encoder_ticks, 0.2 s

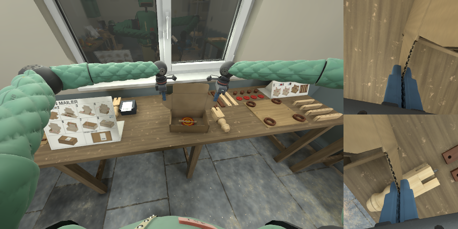R joints 104 52 -113 101 99 -72 -35, 799 -303 193, 1 9 -100, 99 -15 0, 2. L joints 91 32 -96 97 92 -79 -21, 810 50 193, 1 -9 -100, -100 -9 0, 2. Torso joints 721. Base. Head 0 43. Camera 149 -2 665, 72 0 -69, 0 -100 0
3229,2641,761,3201,3169,1230,1647,2,3088,2417,951,3151,3091,1147,1814,2,721,0,0,2048,2048,2537

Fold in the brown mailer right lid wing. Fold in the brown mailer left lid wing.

3234,2649,756,3222,3158,1237,1765,0,3094,2421,944,3169,3083,1153,1938,0,721,0,0,2048,2049,2536
